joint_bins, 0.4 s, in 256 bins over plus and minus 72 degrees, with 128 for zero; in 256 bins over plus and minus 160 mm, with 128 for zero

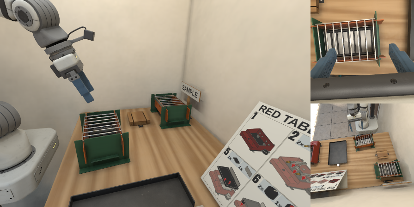R joints 22 -21 127 15 53 -35, 388 -87 1106, 40 5 -91, 10 -99 -1, 90. Torso joints 420. Camera 468 -569 1258, 25 89 -37, 97 -26 4

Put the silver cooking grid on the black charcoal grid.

done
